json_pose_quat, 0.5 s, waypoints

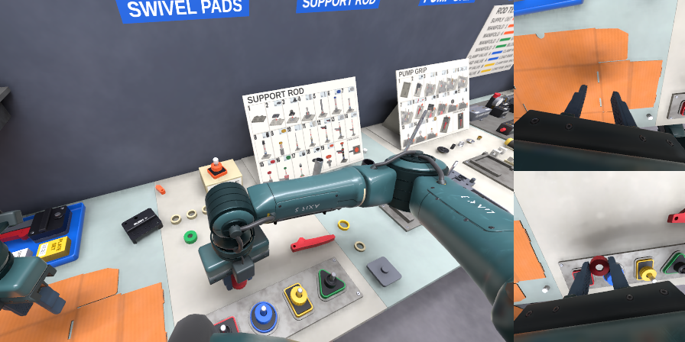R 328 -34 79, 0 -1 -100, 25 -97 1, 32. L 343 300 114, 1 0 -100, -18 -98 -1, 44. Base. Camera 112 -20 540, 74 -18 -65, -23 -97 0
{"right": {"position": [0.328, -0.034, 0.079], "rotation": [0.004, 0.992, 0.124, 0.000], "gripper": 0.032}, "left": {"position": [0.343, 0.300, 0.114], "rotation": [0.002, -0.996, 0.090, -0.007], "gripper": 0.044}, "base": [0.000, 0.000, 0.000]}

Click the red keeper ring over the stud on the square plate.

{"right": {"position": [0.282, 0.014, 0.086], "rotation": [0.004, 0.991, 0.133, 0.000], "gripper": 0.022}}
